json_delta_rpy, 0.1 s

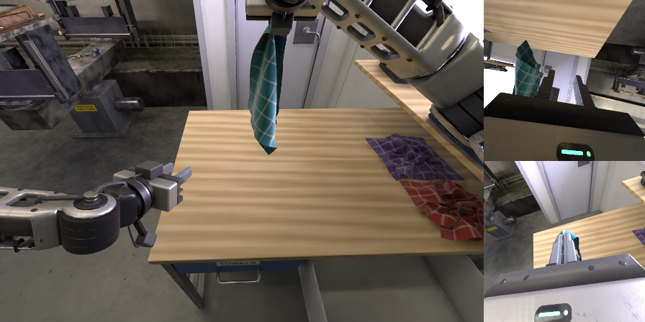R 594 -67 1261, 86 -5 -50, -6 -100 0, 2. L 426 144 1013, 85 -25 -47, 28 96 -1, 37. Base. Head 0 46. Camera 121 0 1357, 70 0 -72, 0 -100 0

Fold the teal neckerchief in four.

{"right": {"grip": 0.00}}
